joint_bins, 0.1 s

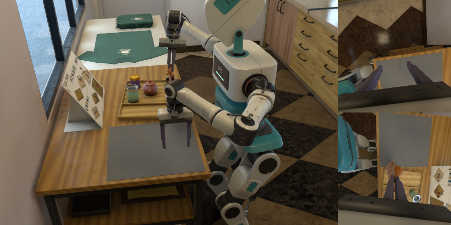R joints 118 49 -77 119 -61 105 -1, 343 -181 1127, 11 5 -99, 97 -23 9, 5. L joints 96 56 -80 110 -82 103 -41, 421 259 999, 0 0 -100, 99 -10 0, 90. Torso joints 343. Base. Camera 663 1369 1872, -16 -83 -53, -98 21 -3

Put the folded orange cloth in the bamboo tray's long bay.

132 136 125 131 134 132 123 10 128 128 128 128 128 128 128 179 128 128 128 128
